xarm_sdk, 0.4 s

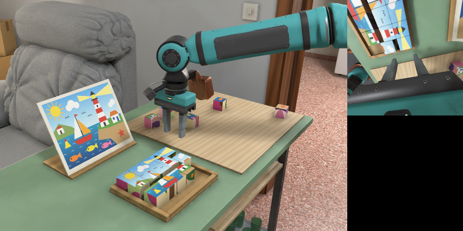R 678 286 106, 0 0 -100, 100 0 0, 43. Camera 114 1014 577, 56 -72 -42, -79 -62 1
arm.set_servo_cartesian([677.9, 286.3, 105.9, -179.9, 0.1, 89.7])
arm.set_gripper_position(332)

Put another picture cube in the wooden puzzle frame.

arm.set_servo_cartesian([799.4, 209.6, 105.8, -180.1, 0.0, 87.3])
